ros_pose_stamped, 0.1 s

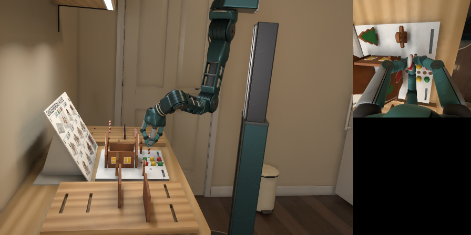R 340 262 89, 21 -13 -97, -94 23 -24, 4, tips 0 -8 152, 10 6 152, -10 6 152. Base. Camera 64 1557 513, 12 -97 -22, -99 -14 7
pose: {position: {x: 0.3404, y: 0.2620, z: 0.0891}, orientation: {x: -0.608, y: 0.784, z: -0.116, w: 0.045}}
gripper: {position: 0.0039}
thumb: {thumb_x: 0.0000, thumb_y: -0.0081, thumb_z: 0.1521}
index: {index_x: 0.0098, index_y: 0.0057, index_z: 0.1522}
middle: {middle_x: -0.0097, middle_y: 0.0056, middle_z: 0.1522}
base: {forward: 0.0000, left: 0.0000, turn_left: 0.000}

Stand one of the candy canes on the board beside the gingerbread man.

pose: {position: {x: 0.3415, y: 0.2615, z: 0.0835}, orientation: {x: -0.589, y: 0.799, z: -0.115, w: 0.036}}
gripper: {position: 0.0000}
thumb: {thumb_x: 0.0000, thumb_y: -0.0001, thumb_z: 0.1481}
index: {index_x: -0.0032, index_y: 0.0007, index_z: 0.1452}
middle: {middle_x: 0.0022, middle_y: 0.0006, middle_z: 0.1461}
